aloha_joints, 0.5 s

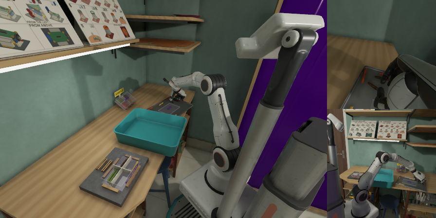R joints 13 30 84 -54 45 88, 786 -245 27, 37 8 -93, 20 -98 0, 2, tips 25 49 155, 26 84 157, 9 62 105, -14 57 94, -30 56 84. Torso joints 316. Base. Camera -177 585 652, 69 -52 -49, -58 -81 4
[0.232, 0.523, 1.467, -0.937, 0.786, 1.540, 0.02, 0.025, 0.049, 0.155, 0.026, 0.084, 0.157, 0.009, 0.062, 0.105, -0.014, 0.057, 0.094, -0.030, 0.056, 0.084, 0.316, 0.000, 0.000, 0.000]

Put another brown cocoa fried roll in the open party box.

[0.209, 0.567, 1.398, -0.962, 0.945, 1.610, 0.02, 0.024, 0.049, 0.155, 0.025, 0.083, 0.156, 0.008, 0.062, 0.105, -0.014, 0.057, 0.094, -0.030, 0.056, 0.084, 0.316, 0.000, 0.000, 0.000]
